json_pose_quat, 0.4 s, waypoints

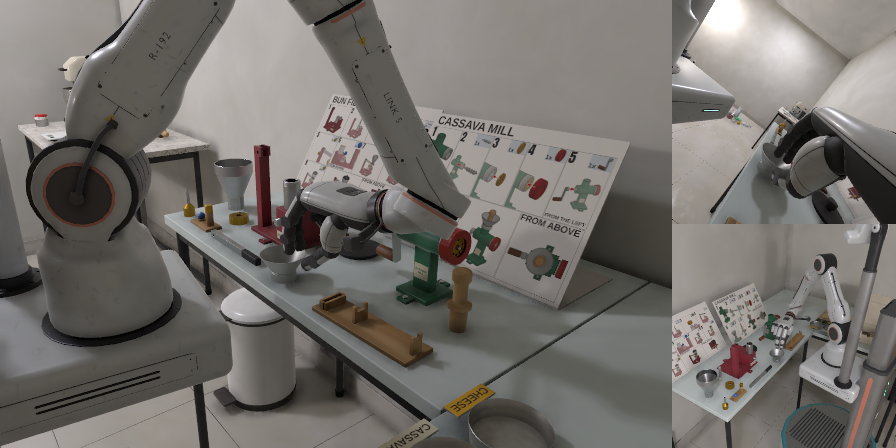R 381 90 70, -14 52 -84, -21 81 54, 18, tips 22 47 176, 33 86 178, 8 86 177, -14 57 94, -30 55 84. Base. Camera 14 -672 435, 47 81 -35, 87 -50 0
{"arm": {"position": [0.381, 0.090, 0.070], "rotation": [0.037, 0.122, -0.951, -0.280], "gripper": 0.018, "thumb": [0.022, 0.047, 0.176], "index": [0.033, 0.086, 0.178], "middle": [0.008, 0.086, 0.177], "ring": [-0.014, 0.057, 0.094], "little": [-0.030, 0.055, 0.084]}, "base": [0.000, 0.000, 0.000]}

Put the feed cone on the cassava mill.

{"arm": {"position": [0.376, 0.102, 0.050], "rotation": [0.039, 0.125, -0.951, -0.280], "thumb": [0.021, 0.046, 0.176], "middle": [0.008, 0.086, 0.178], "ring": [-0.014, 0.058, 0.093]}}
